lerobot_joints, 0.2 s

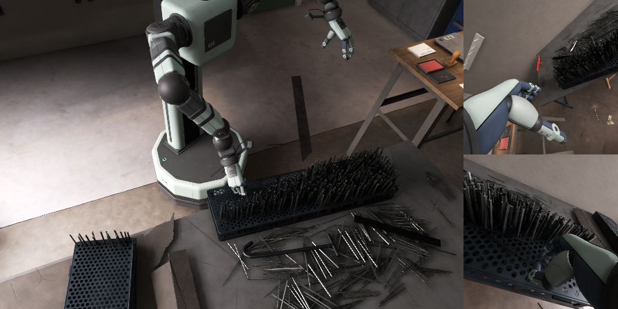R joints 101 37 31 104 26 44 21, 532 -265 69, 29 30 -91, 69 -72 -1, 4, tips 15 27 90, 15 52 91, 5 36 63, -8 34 56. L joints 152 41 48 113 60 -8 -23, 504 221 409, 0 0 -100, -100 0 0, 81, tips 13 10 103, 18 -89 104, 3 -89 105, -11 -90 102. Torso joints 621. Base. Camera 986 -886 1161, -42 49 -76, 73 68 4
{"right_j1.pos": 100.8, "right_j2.pos": 36.6, "right_j3.pos": 31.2, "right_j4.pos": 104.1, "right_j5.pos": 25.8, "right_j6.pos": 44.5, "right_j7.pos": 21.2, "right_grip.pos": 5, "right_thumb_x.pos": 14.6, "right_thumb_y.pos": 27.2, "right_thumb_z.pos": 90.3, "right_index_x.pos": 15.1, "right_index_y.pos": 52.0, "right_index_z.pos": 91.3, "right_middle_x.pos": 4.7, "right_middle_y.pos": 36.3, "right_middle_z.pos": 62.5, "right_ring_x.pos": -8.3, "right_ring_y.pos": 33.9, "right_ring_z.pos": 55.9, "left_j1.pos": 152.2, "left_j2.pos": 40.8, "left_j3.pos": 47.7, "left_j4.pos": 113.0, "left_j5.pos": 59.9, "left_j6.pos": -8.0, "left_j7.pos": -22.8, "left_grip.pos": 100, "left_thumb_x.pos": 12.6, "left_thumb_y.pos": 10.3, "left_thumb_z.pos": 103.3, "left_index_x.pos": 17.7, "left_index_y.pos": -89.0, "left_index_z.pos": 104.3, "left_middle_x.pos": 3.4, "left_middle_y.pos": -89.5, "left_middle_z.pos": 105.3, "left_ring_x.pos": -10.6, "left_ring_y.pos": -90.1, "left_ring_z.pos": 102.1, "t1.pos": 620.7, "forward.pos": 0.0, "left.pos": 0.0, "turn_left.pos": 0.0}

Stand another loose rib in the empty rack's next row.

{"right_j1.pos": 99.5, "right_j2.pos": 35.0, "right_j3.pos": 33.1, "right_j4.pos": 102.5, "right_j5.pos": 28.7, "right_j6.pos": 44.3, "right_j7.pos": 23.9, "right_grip.pos": 6, "right_thumb_x.pos": 14.5, "right_thumb_y.pos": 27.3, "right_thumb_z.pos": 90.3, "right_index_x.pos": 15.0, "right_index_y.pos": 52.2, "right_index_z.pos": 91.4, "right_middle_x.pos": 4.6, "right_middle_y.pos": 36.3, "right_middle_z.pos": 62.7, "right_ring_x.pos": -8.3, "right_ring_y.pos": 33.9, "right_ring_z.pos": 56.0, "left_j1.pos": 152.2, "left_j2.pos": 40.8, "left_j3.pos": 47.7, "left_j4.pos": 112.9, "left_j5.pos": 59.8, "left_j6.pos": -8.0, "left_j7.pos": -22.8, "left_grip.pos": 100, "left_thumb_x.pos": 12.6, "left_thumb_y.pos": 10.3, "left_thumb_z.pos": 103.3, "left_index_x.pos": 17.7, "left_index_y.pos": -89.0, "left_index_z.pos": 104.3, "left_middle_x.pos": 3.4, "left_middle_y.pos": -89.5, "left_middle_z.pos": 105.3, "left_ring_x.pos": -10.6, "left_ring_y.pos": -90.1, "left_ring_z.pos": 102.1, "t1.pos": 620.7, "forward.pos": -0.1, "left.pos": 0.0, "turn_left.pos": 0.0}
